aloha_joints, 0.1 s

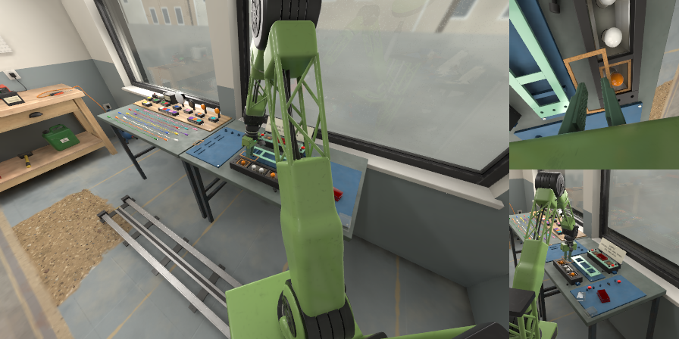R joints 3 33 113 11 36 124, 764 -10 879, -2 11 -99, -69 72 10, 24. Torso joints 546. Base. Head -16 42. Camera 20 171 1474, 71 -20 -67, -28 -96 0
[0.053, 0.582, 1.974, 0.193, 0.623, 2.166, 0.23, 0.546, 0.000, 0.000, 0.000, -0.279, 0.735]

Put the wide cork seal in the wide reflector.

[0.079, 0.521, 2.104, 0.214, 0.564, 2.140, 0.25, 0.546, 0.000, 0.000, 0.000, -0.280, 0.735]
